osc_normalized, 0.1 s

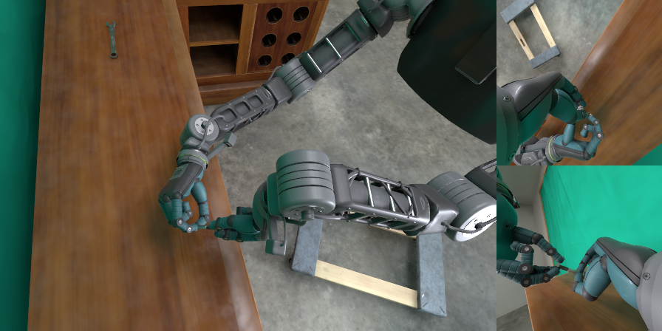R 735 -97 1056, 26 87 -42, 82 3 58, 0, tips 18 35 106, 20 50 107, 6 45 63, -10 43 56. L 699 -71 1089, 57 -59 -56, 44 -36 82, 6, tips 15 -36 124, 24 -56 126, 7 -58 125, -10 -42 57. Base. Camera 827 66 1629, -40 -33 -85, -78 62 13

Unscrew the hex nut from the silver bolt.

[0.000, 0.000, 0.000, 0.000, 0.000, 0.000, 1.00, 0.000, 0.000, 0.000, 0.000, 0.000, 0.000, 0.000, 0.000, 0.000, 0.000, 0.000, 0.000, 0.000, 0.000, 0.000, 0.000, 0.000, 0.000, 1.00, 0.000, 0.000, 0.000, 0.000, 0.000, 0.000, 0.000, 0.000, 0.000, 0.000, 0.000, 0.007, 0.000, 0.000, 0.000]
